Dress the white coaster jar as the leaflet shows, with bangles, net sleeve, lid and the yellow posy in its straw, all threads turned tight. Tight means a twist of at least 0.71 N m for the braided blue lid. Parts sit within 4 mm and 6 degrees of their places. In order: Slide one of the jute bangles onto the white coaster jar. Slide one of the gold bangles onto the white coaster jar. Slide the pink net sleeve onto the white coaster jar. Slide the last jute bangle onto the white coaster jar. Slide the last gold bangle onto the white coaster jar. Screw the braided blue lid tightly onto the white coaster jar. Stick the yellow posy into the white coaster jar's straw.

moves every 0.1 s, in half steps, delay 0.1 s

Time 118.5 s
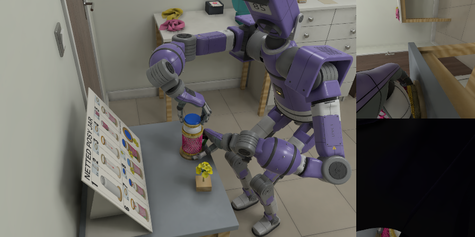C538 R509667464500600500599500514056t516512624i521583625m504583625r488577622e502629525 L511704464416553489517508402072t504497623i514409624m503410625r488411622e623693427

R496508498502526499500t500507500i499496500m500497500
R498504497500552500500t500499500i499500500m499500500
R497504500500580500500t500501500m499500500e463502580
R497504500499600498500
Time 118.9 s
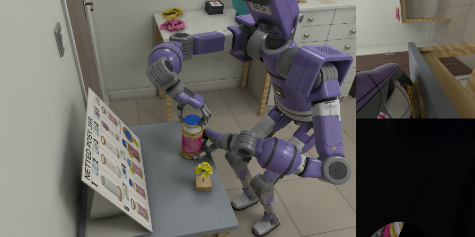C538 R510668464499600501598501480059t515510624i521584625m503583625r488577622e498630534 L511704464416553489517508402072t504496623i514409624m503410625r488411622e623693427

R497504500499608498500t501506500i500497500m501499500r500501500e469488606
R498504501499606498500t502513499i500494500m501497500
R500502500499606498500t503520498i500490500m501495500
R499502498497606500500t503521497i500489499m500494499e502438570
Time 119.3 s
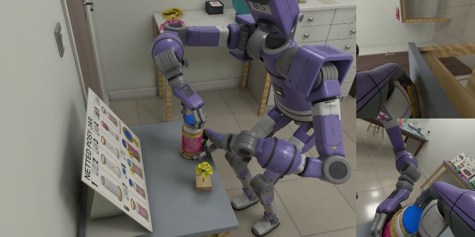C538 R510668464500600501555501417057t514511624i521583625m504584625r488578622e493626555 L511704464416553489517508402072t504497623i514409624m503410625r488411622e624692427

R499502498497594500500t504518498i500490499
R499502498499588498500t504516498i499491499r500499500e516424523
R500502497499584498500t504512499i499493499m500496499
R500504497500584500500t504511500i499494500e510468484
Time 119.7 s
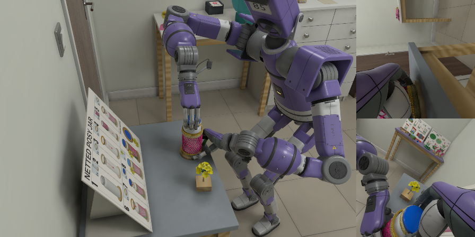C538 R510668464501600500493500400057t514512624i521583625m504584625r488578622e496611561 L511704464416553489517508402072t504497623i514409624m503410625r488411622e624692427

R500502497500586500500t505510500i500494500e505492468
R498502497500592500500t504509500
R498502494500602500500t504510499i500492499m500494499r500499500
R498502494501608502500i500491500r500498500e531466410
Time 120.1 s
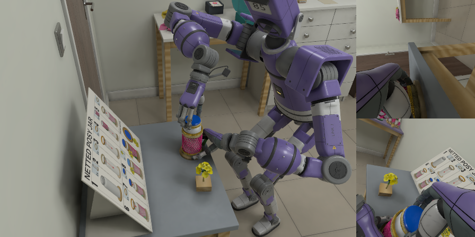C538 R511669463501600499432500427057t515513625i521584625m503585625r488578622e498607551 L511704464416553489517508402072t504496623i514409624m503410625r488411622e624692427

R496502495501608502500t503511499
R498502497501608502500t503510499r500499500e542482401
R498502497501610502500
R496502495503610500500e543504410
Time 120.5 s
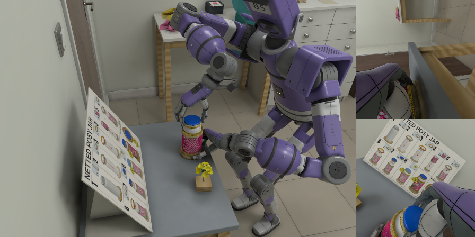C538 R510669463500600498400500497056t516513624i521584626m503585625r488577622e506604532 L511704464416553490517508402072t504496623i514409624m503410625r488411622e623692427

R496502495503606500500
R498502497503592500500e525540435
R498502497503574500500t501509499i499493499
R499502498502546499500t500503500i500497500m500498500
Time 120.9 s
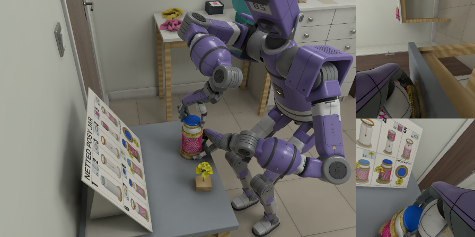C538 R510669463500600499420500560056t517513624i521584626m503584625r488577622e511610518 L511704464416553490517508402072t504496623i514409624m503410625r488411622e623692427

R500502497502520499500t500499500i500501500m500501500r500501500
Rm500501500
Rt500498500i500501500m500501500r500502500
Rt500497500i500501500m500502500r500503500
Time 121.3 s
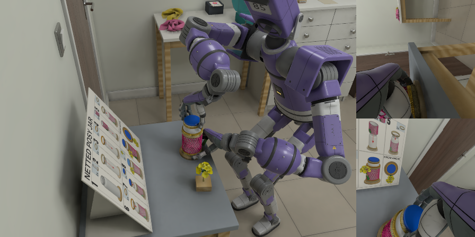C538 R510669462500600499426500567060t516512624i522587625m503587625r487579622e512611517 L511704464416553490517508402072t504496623i514409624m503410625r488411622e623692427

Rt500494500i500504500m500504500r500505500
Rt499492500i499506500m500506500r500511500
Rt499494500m500503500r500510500
Ri500501500m501500500
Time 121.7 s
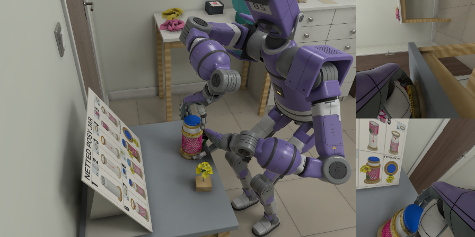C538 R510669462500600500426500567073t516504625i521593626m503592625r487589622e512611517 L511704464416553490517508402072t504496623i514409624m503410625r488411622e623692427

Ri500498500
Ri500497500
Rm500499500
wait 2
R496502498500472500500
R496502498500442500500e485478532
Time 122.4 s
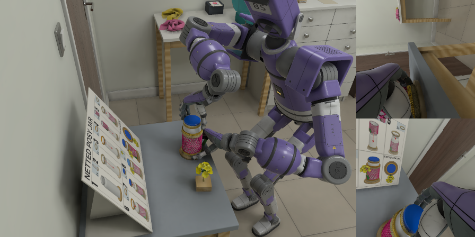C538 R510669462500600500424500565072t515503624i521590625m504590625r487591622e512610518 L511704464416553490517508402072t504496623i514409624m503410625r488411622e623692427

R497502500500416500500e477470551
R498502501500402500500
R498500501500394500500e462484581
R498500501499392498500
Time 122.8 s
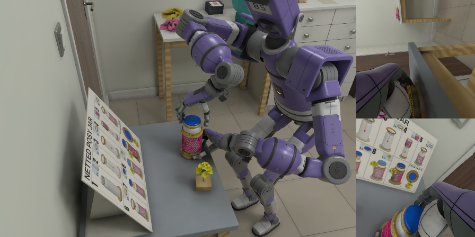C538 R511669463499600500400499507072t515503624i521590625m504590625r487591622e505606531 L511704464416553490517508402072t504496623i514409624m503410625r488411622e623692427

R497502502500390497500e460504598
R496502501502390499500
R496502501500392500500
R496502501499392498500e474534587
